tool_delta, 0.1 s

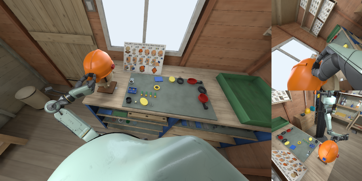R -297 410 447, 16 -12 98, 99 0 -16, 11, tips 19 36 148, 21 78 150, 9 54 75, -14 52 67. Base. Head -36 52. Camera 680, 0 78 62, 100 0 0

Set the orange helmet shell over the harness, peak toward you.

R489499498498500500489t509536485i507463483m500500500r500500501 E501500
